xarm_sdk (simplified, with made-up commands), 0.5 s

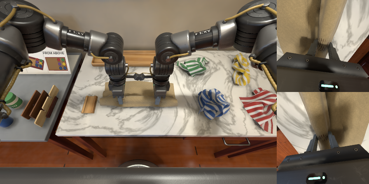R 469 -93 854, -11 0 -99, 99 0 -11, 35. L 471 88 853, -10 0 -99, -99 0 10, 35. Base. Head 0 54. Camera 123 0 1399, 58 0 -81, 0 -100 0
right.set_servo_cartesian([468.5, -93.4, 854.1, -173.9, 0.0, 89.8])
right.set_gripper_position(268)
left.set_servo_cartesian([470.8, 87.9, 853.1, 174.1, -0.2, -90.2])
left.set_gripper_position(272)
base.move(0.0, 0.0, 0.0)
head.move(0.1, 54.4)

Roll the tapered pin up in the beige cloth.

right.set_servo_cartesian([470.3, -94.5, 852.2, -154.6, 0.0, 89.4])
right.set_gripper_position(227)
left.set_servo_cartesian([472.0, 89.0, 851.7, 154.6, 0.1, -90.3])
left.set_gripper_position(224)
base.move(-0.1, 0.0, 0.0)
head.move(0.2, 54.4)
